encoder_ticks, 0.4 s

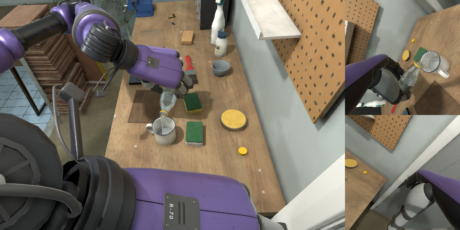R joints 106 25 -74 103 68 -99 73, 761 -76 301, 0 0 -100, 100 0 0, 168, tips 26 -18 216, 37 182 218, 7 183 219, -22 184 213, -49 181 180. L joints 80 63 -68 132 46 -95 40, 689 460 117, 10 43 -90, -98 19 -1, 53, tips 27 -41 218, 41 -120 219, 10 -119 219, -17 -75 98, -38 -73 89. Torso joints 398. Camera 747 -153 724, -6 63 -78, 100 1 -7
3256,2327,1204,3218,2821,920,2881,168,26,-18,216,37,182,218,7,183,219,-22,184,213,-49,181,180,2964,2767,1280,3544,2573,962,2508,53,27,-41,218,41,-120,219,10,-119,219,-17,-75,98,-38,-73,89,398

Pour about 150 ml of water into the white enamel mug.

3256,2328,1204,3219,2821,920,2881,168,26,-18,216,37,182,218,7,183,219,-22,184,213,-49,181,180,2966,2764,1278,3548,2566,956,2506,38,29,-74,210,39,-104,215,10,-104,214,-18,-75,98,-38,-73,89,398
